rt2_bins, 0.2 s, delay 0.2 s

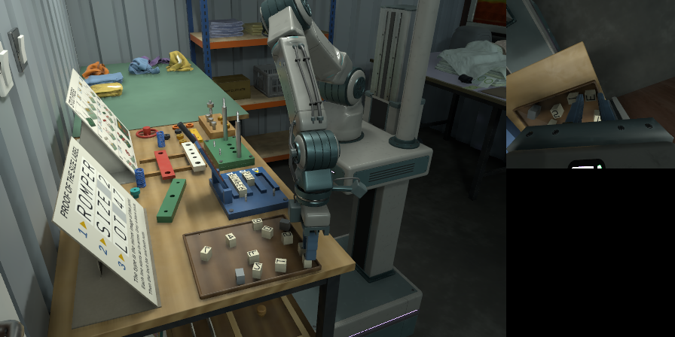R 409 428 48, 1 1 -100, 34 94 1, 26. Base. Camera 760 981 569, -34 -82 -46, -92 39 -1

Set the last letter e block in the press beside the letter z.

0 128 128 124 128 128 128 195 128 128 128
